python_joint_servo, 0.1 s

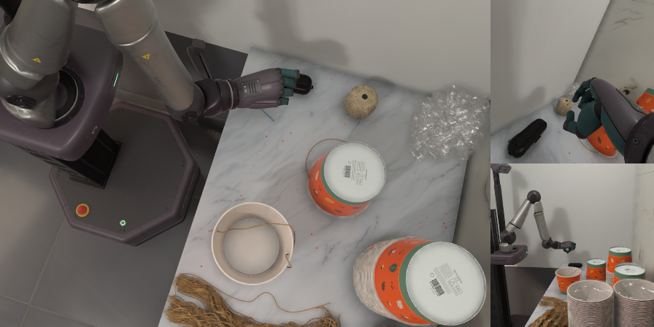R joints -19 37 -9 131 -24 -65 26, 505 193 170, 41 47 -78, 79 25 56, 10, tips 18 29 106, 18 65 108, 6 43 74, -10 40 66, -21 39 60. Torso joints 660. Camera 536 -207 1018, -7 23 -97, 96 29 0
arm.servo_j([-0.335, 0.646, -0.151, 2.293, -0.418, -1.127, 0.462])
arm.gripper.move(0.010)
arm.move_thumb(0.018, 0.029, 0.106)
arm.move_index(0.018, 0.065, 0.108)
arm.move_middle(0.006, 0.043, 0.074)
arm.move_ring(-0.010, 0.040, 0.066)
arm.move_little(-0.021, 0.039, 0.060)
torso.move(0.660)

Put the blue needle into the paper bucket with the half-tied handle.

arm.servo_j([-0.297, 0.676, -0.190, 2.211, -0.701, -1.033, 0.495])
arm.move_index(0.017, 0.065, 0.107)
arm.move_middle(0.006, 0.043, 0.075)
